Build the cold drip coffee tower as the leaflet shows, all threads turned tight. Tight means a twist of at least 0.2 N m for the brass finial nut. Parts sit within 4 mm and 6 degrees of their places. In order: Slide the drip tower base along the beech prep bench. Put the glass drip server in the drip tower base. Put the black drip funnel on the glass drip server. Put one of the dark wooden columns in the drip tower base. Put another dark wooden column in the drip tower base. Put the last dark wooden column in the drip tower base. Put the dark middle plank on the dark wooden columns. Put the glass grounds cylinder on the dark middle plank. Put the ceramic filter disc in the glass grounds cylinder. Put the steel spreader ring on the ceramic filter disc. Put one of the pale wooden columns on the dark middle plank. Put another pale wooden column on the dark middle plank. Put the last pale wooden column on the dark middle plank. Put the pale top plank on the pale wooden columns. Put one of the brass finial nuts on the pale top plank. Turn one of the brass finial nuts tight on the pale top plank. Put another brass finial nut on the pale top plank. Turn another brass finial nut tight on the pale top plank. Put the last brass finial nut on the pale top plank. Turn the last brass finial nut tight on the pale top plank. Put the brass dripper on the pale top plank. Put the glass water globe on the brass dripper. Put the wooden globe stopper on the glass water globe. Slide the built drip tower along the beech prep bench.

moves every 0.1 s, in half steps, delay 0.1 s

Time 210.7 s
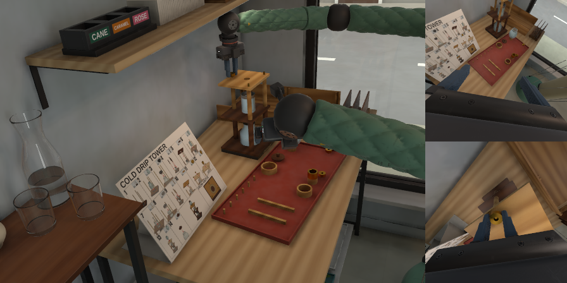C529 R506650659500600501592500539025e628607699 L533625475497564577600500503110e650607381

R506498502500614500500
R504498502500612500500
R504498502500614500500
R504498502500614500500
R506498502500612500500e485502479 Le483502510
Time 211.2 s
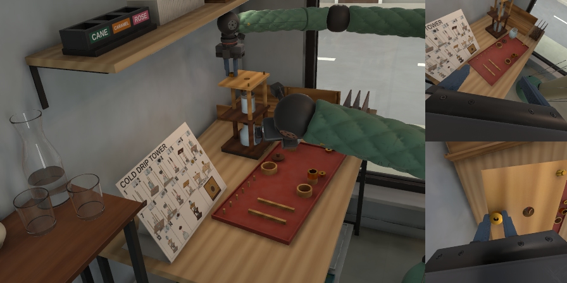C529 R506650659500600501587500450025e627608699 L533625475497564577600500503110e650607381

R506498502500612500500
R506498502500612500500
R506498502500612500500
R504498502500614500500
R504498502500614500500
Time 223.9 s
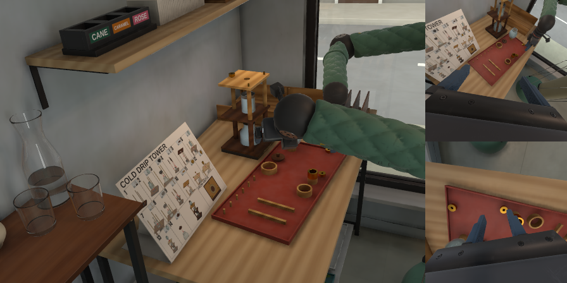C529 R592706582501600500491500400045e634645700 L533625475497564577600500503110e649607381

R465554486
R479530493
R490512498
hold
hold
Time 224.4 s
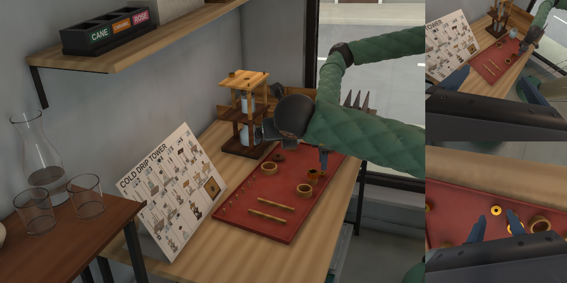C529 R586717579500600500491500400045e633649696 L533625476497564577600500503110e650607381

hold
hold
hold
R499498502
hold
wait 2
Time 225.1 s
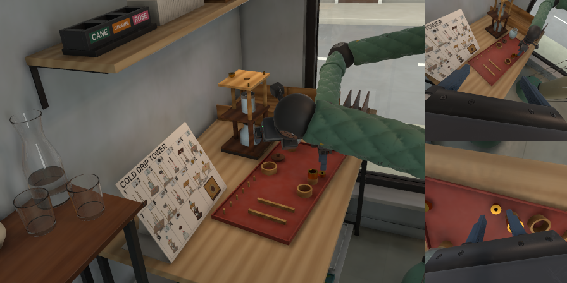C529 R585717579500600500491500400045e633649696 L533625475497564577600500503110e650607381

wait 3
R504510502
R504526502500502500500
R504538502
R504542502
R504536500
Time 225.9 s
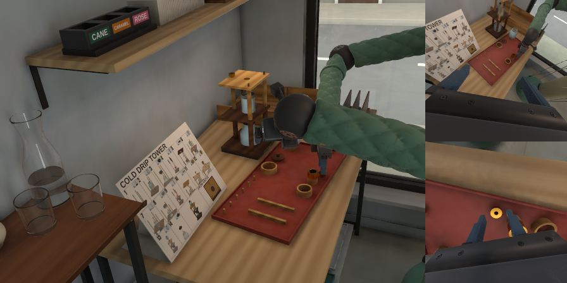C529 R586724579500600500490500401045e634653695 L533625475497564577600500503110e650607381

R502524501
R502510501499500502500
hold
hold
R501498503500500500470
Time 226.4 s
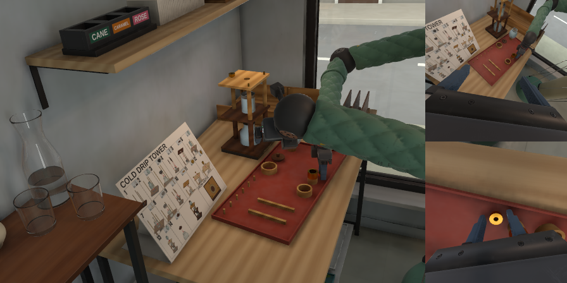C529 R586728579500600500490500401045e634655695 L533625475497564577600500503110e650607381

hold
R502498501
hold
hold
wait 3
R502472501500496500500
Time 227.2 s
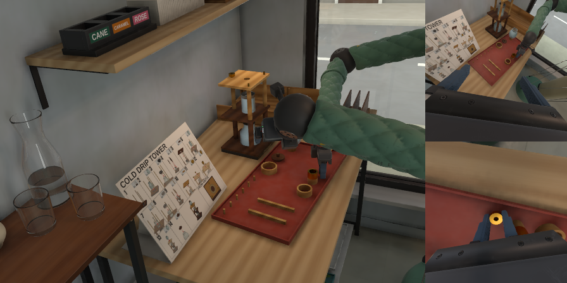C529 R586728579500600500490500401026e634655695 L533625475497564577600500503110e650607381

R501444503500492500500
R492416508500478500500
R486400514500462500500e482436508
R474394522500452500500e482430508
R465396527500446500500e485430509
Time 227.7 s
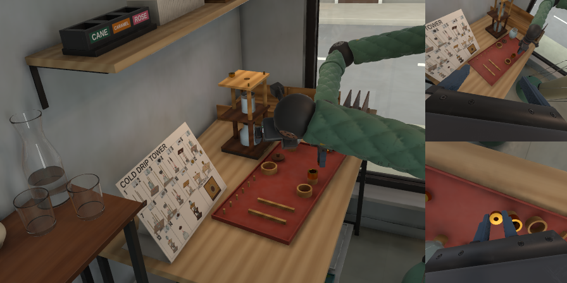C529 R584713580500600500506500400026e632646697 L533625475497564577600500503110e650607381

R457402532498442499500
R451406536500438500500
R448416541500438500500
R449422540500440500500
R446426543500440500500
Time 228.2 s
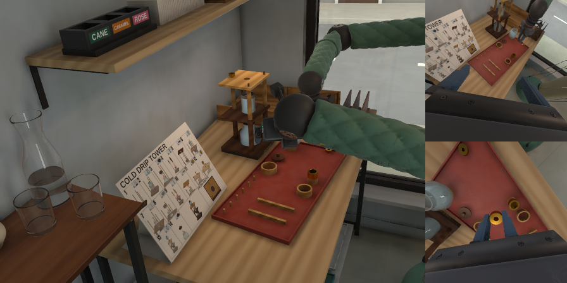C529 R570687590500600500560500420026e631626702 L533625476497564577600500503110e650607381

R446432543500438500500
R445432544500438500500
R445434544500438500500
R442436547501438503500
R443438550501438503500
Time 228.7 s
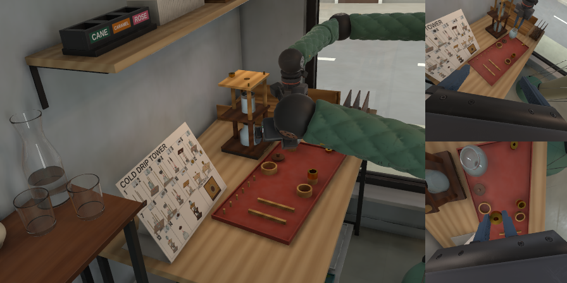C529 R555670601501600500593499464026e631615703 L533625476497564577600500503110e650607381

R443438550500440500500
R439436553500438500500
R436434556500438500500
R434436560500440500500
R433436563499442502500
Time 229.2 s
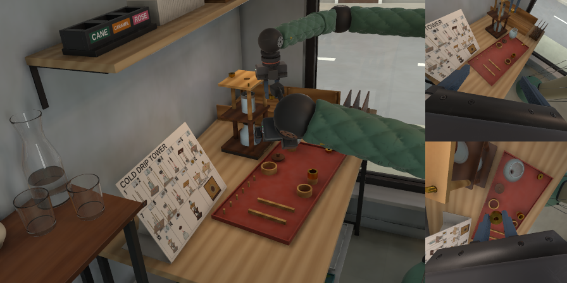C529 R539654614501600500598499518026e630607702 L533625476497564577600500503110e650607381

R432438565501446503500
R442452558501458503500
R452466549502468501500
R471492534500480500500
R487506516500490500500
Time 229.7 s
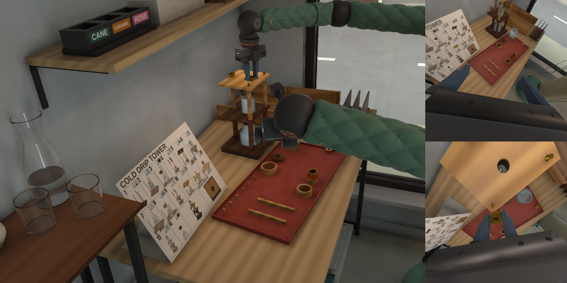C529 R523642628501600500584500554026e628602700 L533625475497564577600500503110e650607381

R497508507
R501502503
R504498502
hold
hold
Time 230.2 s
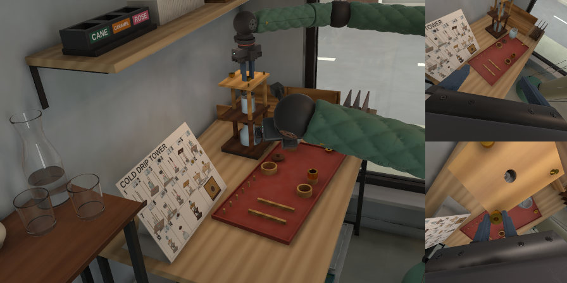C529 R522644630500600500583500556026e628603699 L533625476497564577600500503110e650607381

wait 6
R506496502
hold
R504496502
hold
hold
R504504502499498502500
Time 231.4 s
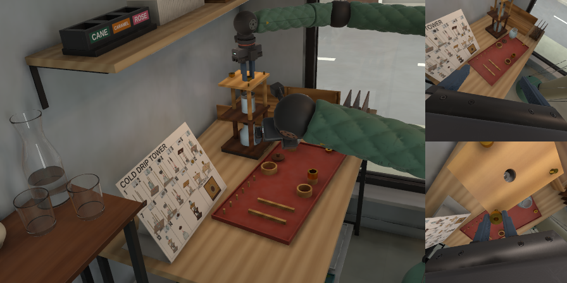C529 R522644630501600500583500556026e628603700 L533625475497564577600500503110e650607381

R504512502
R504516502
R504512502
R504510502
R504508502
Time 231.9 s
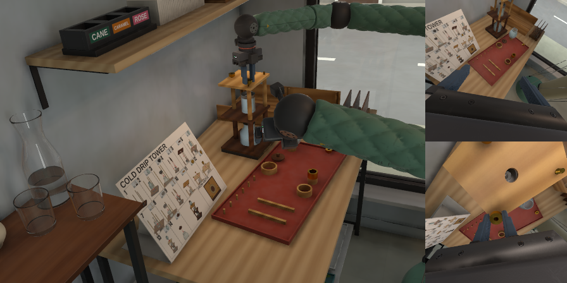C529 R522648629500600500582500557026e628605700 L533625476497564577600500503110e650607381

hold
R504498502
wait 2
R504498502500546500500e486500481
R504498502500590500500
R504498502500610500500
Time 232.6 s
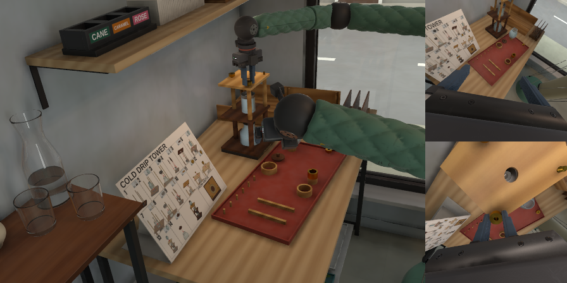C529 R522649629500600500592500539026e628605700 L533625476497564577600500503110e650608381

R504498502500612500500
R504498502500610500500
R504498502500614500500
R504498502500612500500
R504498502500610500500
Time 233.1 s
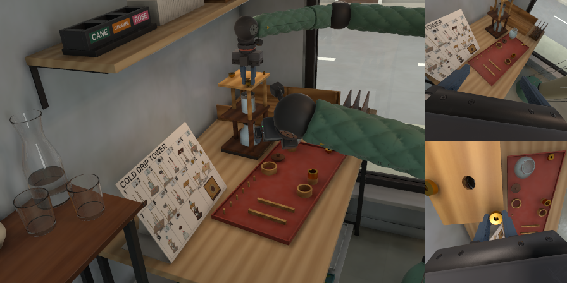C529 R522649629500600500582500442026e628605700 L533625476497564577600500503110e650607381

R504498502500610500500
R504498502500612500500
R504498502500610500500e486498481
R504498502500612500500
R504498502500612500500
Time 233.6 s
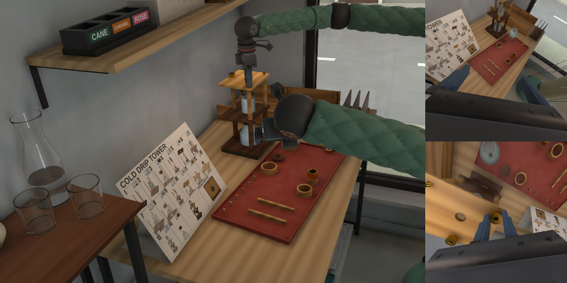C529 R522649629500600500495500400026e628604700 L533625476497564577600500503110e650608381

R504498502500610500500
R504498502500610500500
R504498502500612500500
R504498502500612500500
R504498502500612500500
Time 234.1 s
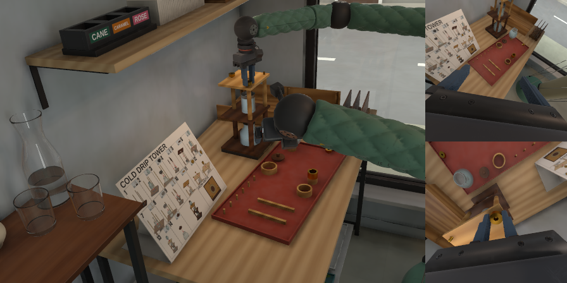C529 R522649629500600500418500442026e628604700 L533625476497564577600500503110e650608381

R504498502500612500500
R504498502500614500500
R504498502500610500500
R504498502500602500511
R504498502500568500500
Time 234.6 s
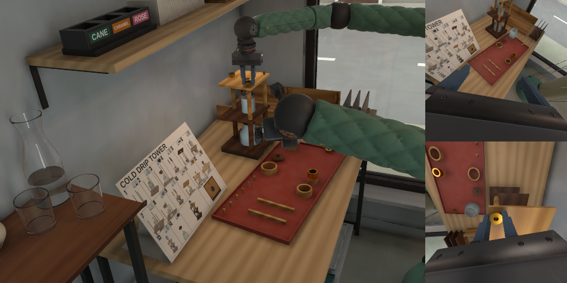C529 R522649629500600500411500546026e628605700 L533625476497564577600500503110e650608381

hold
hold
hold
hold
R504498502500454500500
R504498502500408500500
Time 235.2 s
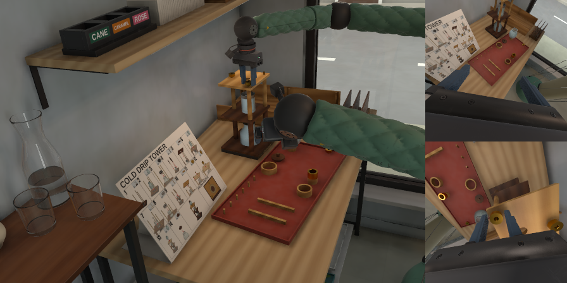C529 R522649629500600500421500561037e628605700 L533625475497564577600500503110e650608381

R504496502500388500500
R504496502500384500500
R504498502500386500500
R503498503498384499500
R503496503498386499500
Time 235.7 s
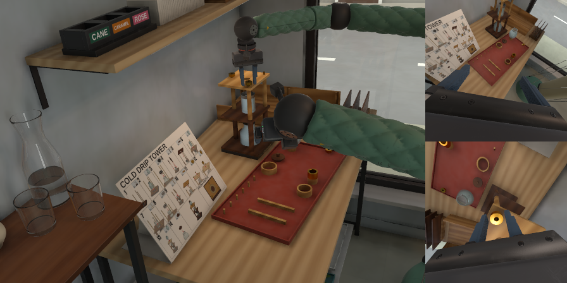C529 R522649629501600501403501475037e628605700 L533625475497564577600500503110e650608381

R504496502500384500500
R504496502499384502500
R502496501499382502500
R501498503500384500500
R504498502500386500500
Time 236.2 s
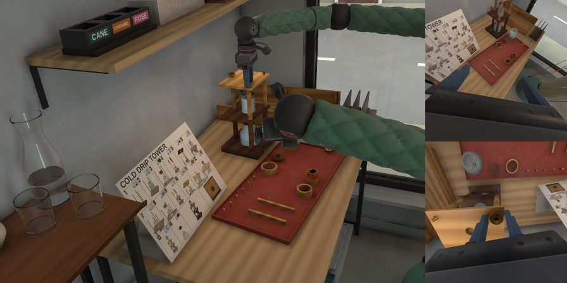C529 R522649630500600500473500404037e628606700 L533625475497564577600500503110e650608381

R504496502500386500500
R504496502500384500500e489498485
R502496501500384500500
R504496502499384502500
R504500502498386499500
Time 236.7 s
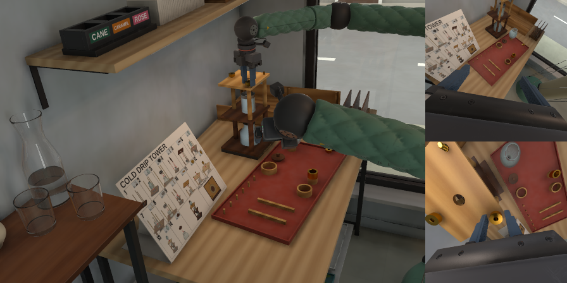C529 R522649629500600501576501435037e628605700 L533625476497564577600500503110e650607381

R503498503500384500500
R502496501500384500500
R504496502500386500500
R504496502500382500500
R503498503500384500500
